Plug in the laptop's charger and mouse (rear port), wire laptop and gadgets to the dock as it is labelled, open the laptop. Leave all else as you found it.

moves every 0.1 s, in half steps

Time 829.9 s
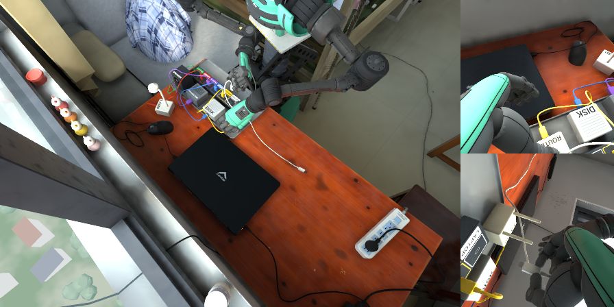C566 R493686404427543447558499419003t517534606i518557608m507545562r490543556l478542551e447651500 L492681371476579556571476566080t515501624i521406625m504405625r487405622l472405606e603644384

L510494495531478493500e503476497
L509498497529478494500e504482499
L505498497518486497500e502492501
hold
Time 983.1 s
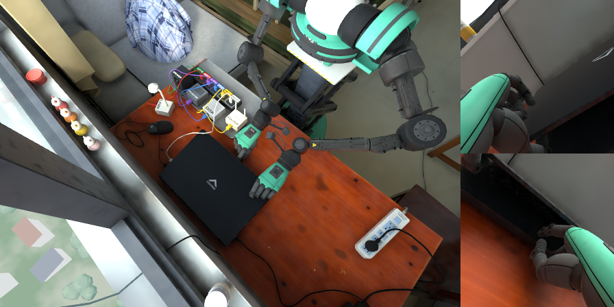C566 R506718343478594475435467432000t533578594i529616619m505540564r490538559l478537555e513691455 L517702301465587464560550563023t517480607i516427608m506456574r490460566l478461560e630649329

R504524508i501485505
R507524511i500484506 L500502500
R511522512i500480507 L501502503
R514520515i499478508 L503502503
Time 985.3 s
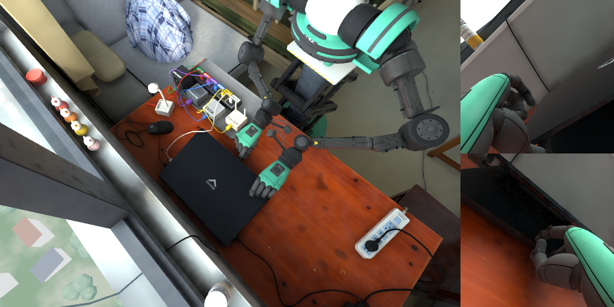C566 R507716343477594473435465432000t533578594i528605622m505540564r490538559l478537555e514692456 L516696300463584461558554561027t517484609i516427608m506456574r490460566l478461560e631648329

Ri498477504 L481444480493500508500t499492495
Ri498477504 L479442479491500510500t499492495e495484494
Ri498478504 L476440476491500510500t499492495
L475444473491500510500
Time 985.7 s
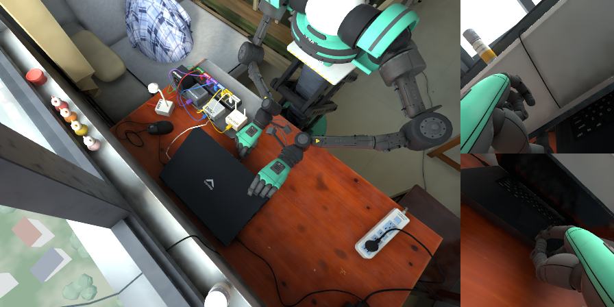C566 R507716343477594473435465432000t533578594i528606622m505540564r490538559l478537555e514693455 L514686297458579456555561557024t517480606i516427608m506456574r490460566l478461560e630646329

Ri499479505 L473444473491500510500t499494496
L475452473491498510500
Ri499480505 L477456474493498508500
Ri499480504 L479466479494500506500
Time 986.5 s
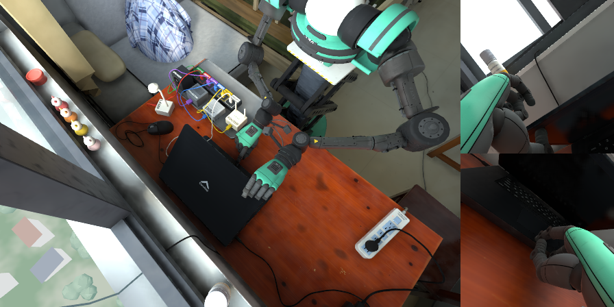C566 R507716343477594473435465432000t533578594i528606623m505540564r490538559l478537555e514692455 L508674292451571449549571551022t518479606i516427608m506456574r490460566l478461560e628645328

Ri499483504
hold
R495536503i499484504 L494498498t499498500i501505500
R495528503 L497508510t499499500
R497516503i499484504 L490516524i501505500
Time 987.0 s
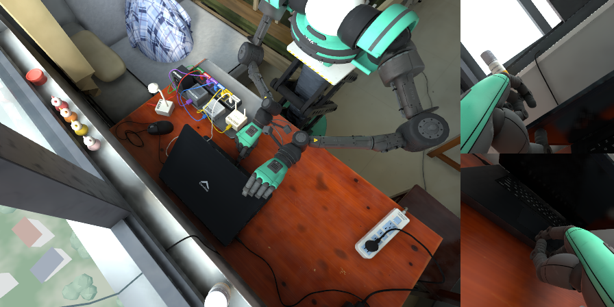C566 R507716344478594474435466432000t533578594i529606623m505540564r490538559l478537555e514692455 L508674293451570449549571551019t516478606i517431608m506456574r490460566l478461560e628646328

R497506503 L475520540t501500500i500505500
R499498504 L462514549t501493499i501506498m500500499r500500499l501500499e461510498
R499490502 L455512551t502481494i503516492m500500497r500500497l501500497e450510499
R500490500i498488502 L450512552t503471487i505523484e445516502
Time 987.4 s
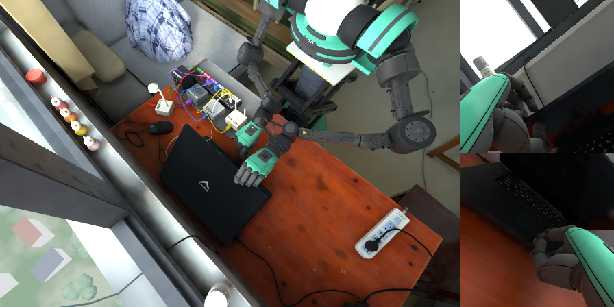C566 R507714344480595478434470431000t533578594i528597626m505540564r490538559l478537555e513691454 L500676303451571449549571551004t517468604i519444603m506455572r490460564l479461558e621647328

R500496500i498493501 L450510552t503474488i504521487m500500497r500500497l501500497e444516504
Ri499498500 L447508555t501503503i497488508m500501501r500500502l500500502e442516505
Ri500500499 L439508563t503504502i496485509m500502501l500500502e437516508
Ri500502499 L442508559i496483508m500503501
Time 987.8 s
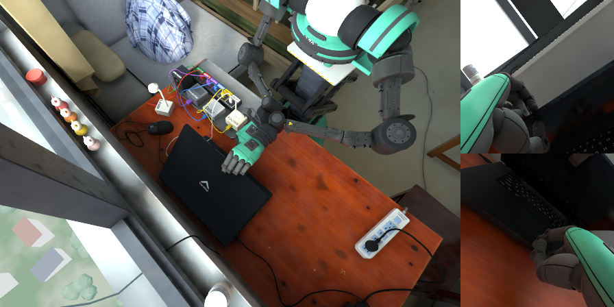C566 R507713344480596480434472430000t533578594i527594625m505540564r490538559l478537555e513691453 L490676313451571449549570551009t517469606i518437608m506454573r490460564l479461558e610650328

Ri500504499 L460508542i499494502m500503501r500500502l500500501
Ri500505499 L478508524i500501499m500504501r500500502l500500501
Ri500506499 L490510512i501504498r499500502
R500500500i500505499 L496510505t500499500m501504501
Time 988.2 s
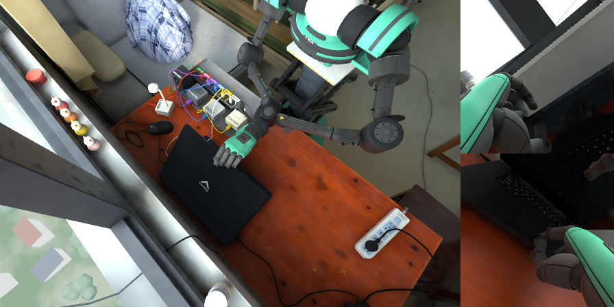C566 R507713344480596480434472430000t533578594i527599624m505540564r490538559l478537555e513691453 L486675317451571449549571551011t518471607i517434608m506456574r490460566l479461559e603652330

Ri501510497 Lm501504501
Lr500500501
Ri501506498 L499510504t499496500i500505500m500501500
L501508504m500499499r501500500
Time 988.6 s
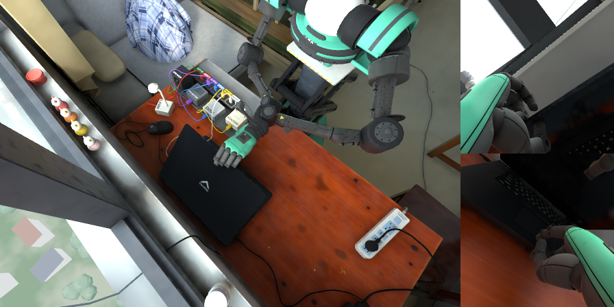C566 R507713344480596480434472430000t533578594i528609621m505540564r490538559l478537555e513691453 L486675317451571449549571551006t517469607i518438608m506457575r490460567l479461560e604652330

L502506507t500501499i501505500r500500499
L504502508t500502499i500505500
Li500505500
L503502503t500501500i500505500
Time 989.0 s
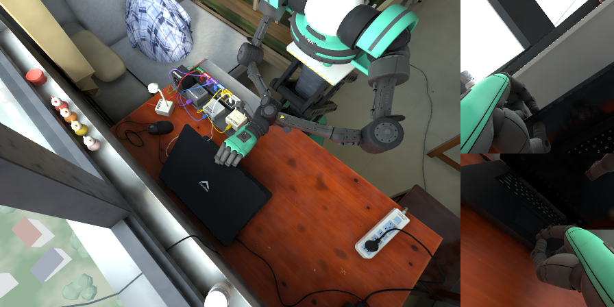C566 R507713344480596480434472430000t533578594i529610621m505540564r490538559l478537555e513691453 L486675318451571449549571551006t517470606i519444608m506455575r490460566l479461560e604652330

Li501505499
Lt500498500i500502499
Lt501490496i502507495m500501497r500500498l500500498
Lt502482492i503514491r500500497
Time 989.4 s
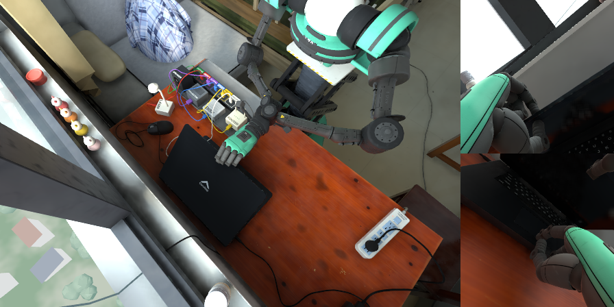C566 R507713344480596480434472430000t533578594i529610621m505540564r490538559l478537555e513691453 L486675318451571449549571551000t518466605i520448607m506455574r490460565l478461558e604652330

Lt503478488i504518486m500500497l501500497
Lt503480488m500500497r500500497
Lt503479487i504520485m500500497r500500497l501499498
Lm500500497l501499498
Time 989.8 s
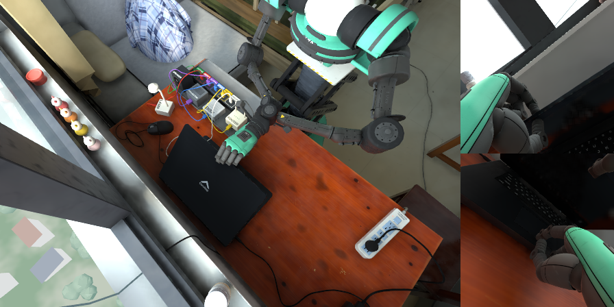C566 R507713344480596480434472430000t533578594i529610621m505540564r490538559l478537555e513691453 L487675318451570449549571551000t517465606i519448608m506455570r490460562l479460556e604652330

Li505521484m500500497r500500497l500500498
R502498501 L502504501t503479486m500500497l500500498
R503494503 L504504501
R506492506 L508502507i505521483m500500497r500499497l500499498
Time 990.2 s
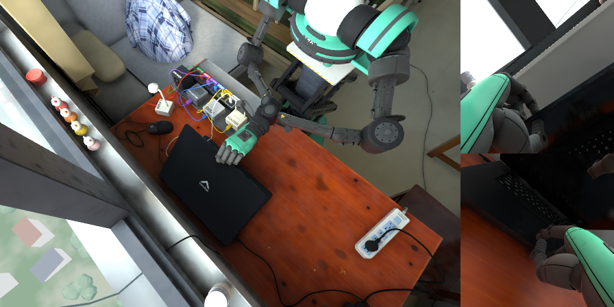C566 R507713345481596480434472430000t533578594i529610621m505540564r490538559l478537555e513691453 L487675318451570449549571550000t517464606i519447608m507455567r490460559l479460553e604652330

R511492512 L513502510
R516492515e495502509 L518500516
R519494519 L524500522i505522481m500500497r500499499l500499499
R521496519 L527496527
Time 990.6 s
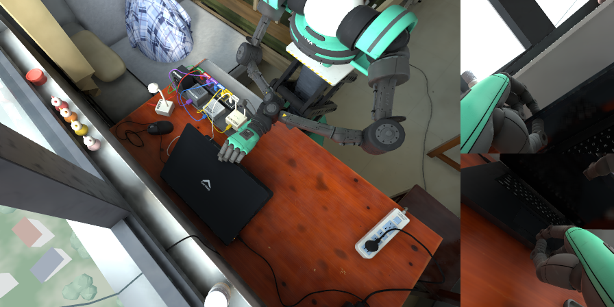C566 R510712347481596480434472430000t533578594i529610621m505540564r490538559l478537555e513692455 L489675320451570448549571551000t517464607i519447609m507455564r490459557l478459552e605652330

R523498522 L528496530
R522500524 L527496529i505522480r500498499e511494497
R521498521 L525496527
R517498518 L521496526
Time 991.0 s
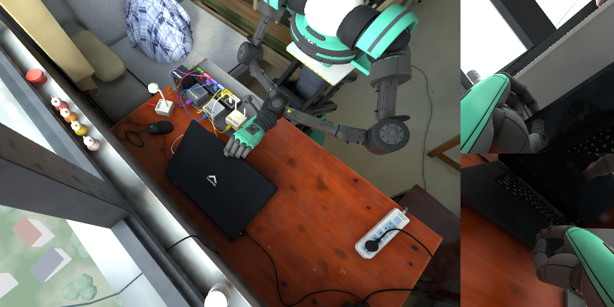C566 R514712352481596480434472430000t533578594i529610621m505540564r490538559l478537555e514693458 L493675324451570448549571551000t517464607i519447609m507455562r490457556l478458551e608652329

R516498515 L520496523
R513498512 L517496520
R508498509
R505498506 L507496511
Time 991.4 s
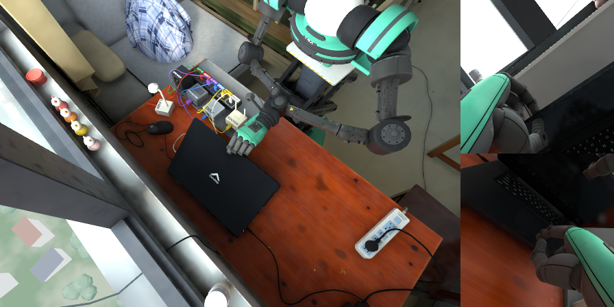C566 R516712354481596480434472430000t533578594i529610621m505540564r490538559l478537555e514694459 L495675326451570448549571551000t517464607i519447609m507455562r490457556l478458551e609652329

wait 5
R503496503
hold
hold
hold
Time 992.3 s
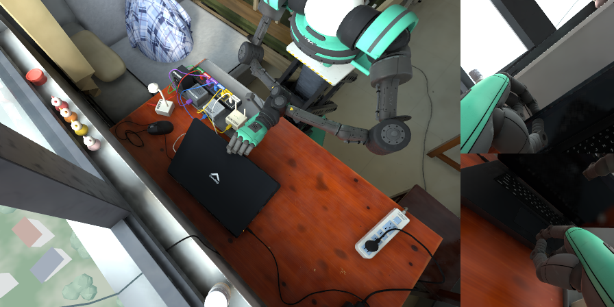C566 R516712354481596480434472430000t533578594i529610621m505540564r490538559l478537555e514694460 L495675326451570448549571551000t517464607i519447609m507455562r490457556l478458551e609652329

R497500497 L504496508t502489493i503514490
R490504493499500497500 L501496504t500499499i500502499
R490510493 L499496502t500501500i500499500
R494514494 L498496499t500501499i500498500
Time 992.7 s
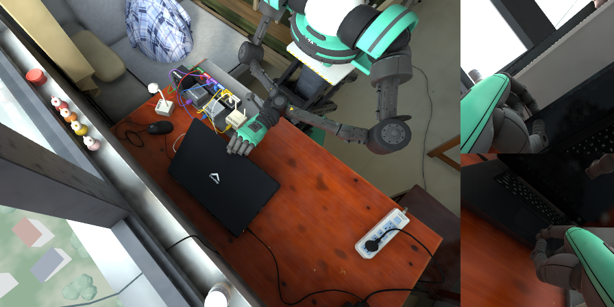C566 R515713352482596480434473430000t533578594i529610621m505540564r490538559l478537555e514694459 L495675326451571449549571551000t517466608i519446609m507455562r490457556l478458551e609652329

R497516497 L497496497t500502499i500497500
R500516500 L495496494t500502499i500497500
R501514503 L495498494t500507500i499491499m500501504r500501502l500501501
R501514503 L497498495t500511500i499489499m500501506r500502506l500500503
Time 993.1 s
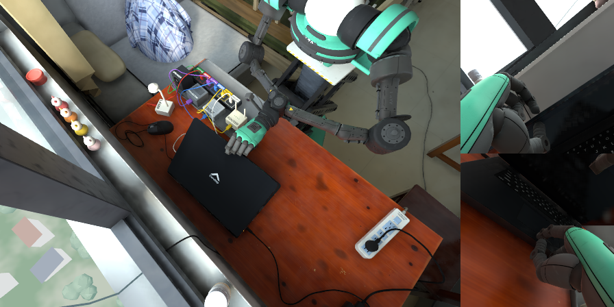C566 R515716352481596479434472431000t533578594i529612620m505540564r490538559l478537555e515695460 L494675326451571449549571551009t517471607i518440609m507456565r490458557l478459552e609652329

R501512503502500501500 L497500497t500510500m500500506r500501505l500501504
R499512502 L497502497t500503499i499496499m500500506r500501503
Lt500496499m500500505r500502504l501502504
Lm500501504
